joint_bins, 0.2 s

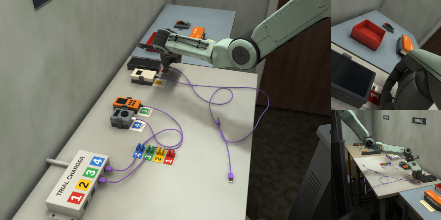R joints -38 32 51 -45 -68 84, 684 308 869, 16 -1 -99, 83 -53 15, 0, tips 22 47 129, 25 64 131, 8 54 77, -13 51 69. Torso joints 766. Base. Camera -536 576 1620, 77 -16 -62, -20 -98 1

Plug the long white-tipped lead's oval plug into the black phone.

127 130 124 127 129 130 0 128 129 127 128 128 128 128 128 128 128 128 128 128 128 128 128
